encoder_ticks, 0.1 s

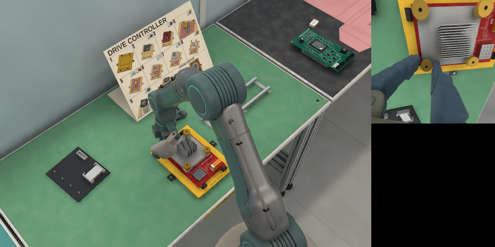R joints 7 37 107 1 41 -83, 537 -57 51, -9 3 -100, -96 27 9, 31. Torso joints 175. Base. Camera -120 407 1273, 46 -38 -80, -63 -78 1
2126,2472,3263,2064,2515,1109,31,175,0,0,2048

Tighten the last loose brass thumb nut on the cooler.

2119,2473,3263,2013,2515,839,31,175,0,0,2048
